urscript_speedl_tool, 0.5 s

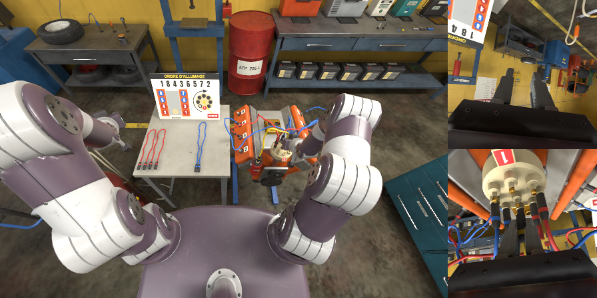R 315 700 497, 0 72 70, -100 -1 1, 15. L -427 469 436, -46 49 74, -85 0 -53, 32. Base. Head 0 57. Camera 1748, 0 84 54, 100 0 0

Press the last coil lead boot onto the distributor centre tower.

speedl(in_tool([0.000, -0.005, 0.003, 0.00, 0.00, 0.00]), a=5) # right
rq_move(253) # right
speedl(in_tool([0.000, 0.000, 0.000, 0.00, 0.00, 0.00]), a=5) # left
rq_move(169) # left
set_base([0.000, 0.000, 0.000])
set_head([0.00, 0.00])
